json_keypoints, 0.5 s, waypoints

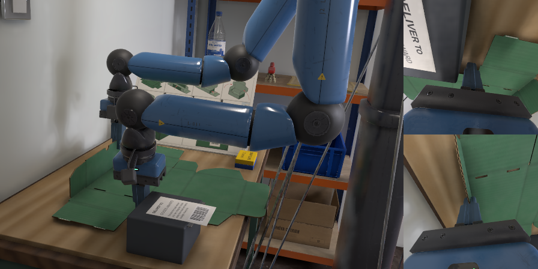R 546 -74 79, 0 5 -100, -100 -1 0, 3. L 367 185 45, 0 -20 -98, 100 1 0, 0. Base. Camera 85 901 437, 21 -93 -28, -97 -24 7
{"right": {"points": [545.6, -79.8, 198.6, 557.3, -73.7, 78.8, 534.2, -74.0, 78.7]}, "left": {"points": [366.8, 209.4, 162.1, 376.8, 185.2, 44.6, 356.8, 185.1, 44.6]}, "base": [0.0, 0.0, 0.000]}

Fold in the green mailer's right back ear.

{"right": {"points": [545.0, -68.3, 184.9, 554.7, -67.6, 64.9, 534.7, -67.8, 64.9]}, "left": {"points": [367.7, 141.1, 184.0, 377.8, 116.3, 66.6, 357.6, 116.1, 66.6]}, "base": [-0.2, 0.0, 0.000]}
